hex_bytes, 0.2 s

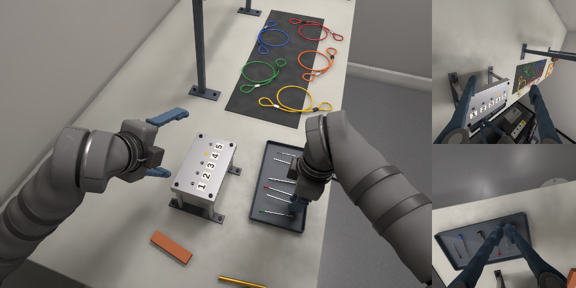R 189 619 284, 0 100 0, -37 0 -93, 6. L -98 491 366, 31 71 64, 30 -71 64, 124. Camera 650, 0 80 59, 100 0 0

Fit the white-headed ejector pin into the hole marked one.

8877FE7E68038A0800F19800800800800800800000
